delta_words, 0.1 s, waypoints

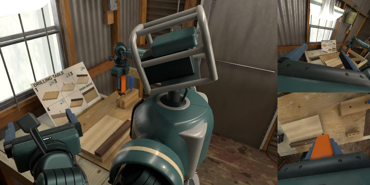R -87 545 1024, -1 100 1, 50 0 86, 42. L -212 297 372, -49 7 87, 87 1 49, 110. Base. Camera 1702, 1 50 87, 100 -3 0

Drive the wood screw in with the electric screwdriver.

R left 11 up 1 near 108 tipnear 1 close 10 L near 1 B500500500
